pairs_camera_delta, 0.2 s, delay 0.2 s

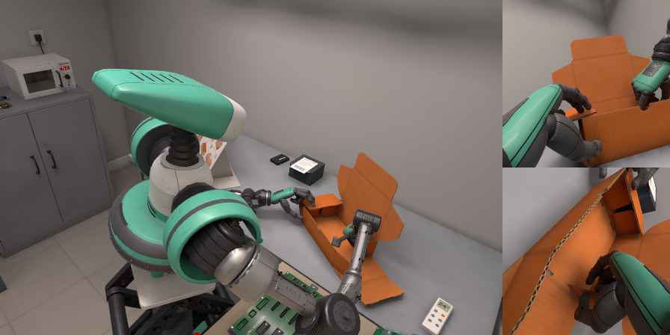R 363 281 1104, 41 81 43, -29 -32 90, 8, tips 18 30 106, 18 63 107, 7 44 73, -10 40 64, -22 39 58. L 202 157 1218, 77 63 2, -63 76 15, 53, tips 15 -13 125, 24 -80 126, 7 -83 125, -10 -40 66, -21 -39 60. Base. Camera 843, 5 -84 -54

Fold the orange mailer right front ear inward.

R: position x=-3 y=-24 z=-17 rotation rx=+0.3 ry=+0.0 rz=+0.5 grip=+19 thumb thumb_x=-2 thumb_y=-13 thumb_z=+1 index index_x=-2 index_y=+14 index_z=+0 middle middle_x=+0 middle_y=-1 middle_z=+1 ring ring_x=+0 ring_y=+0 ring_z=+2 little little_x=+1 little_y=+0 little_z=+1 | L: position x=+1 y=+16 z=+6 rotation rx=-1.7 ry=-0.4 rz=+1.9 grip=-15 thumb thumb_x=+0 thumb_y=+0 thumb_z=+0 index index_x=+0 index_y=+0 index_z=+0 middle middle_x=-1 middle_y=+18 middle_z=-4 ring ring_x=+0 ring_y=+1 ring_z=+0 little little_x=+0 little_y=+0 little_z=+0 | base forward=+0 left=+0 turn_left=+0.0
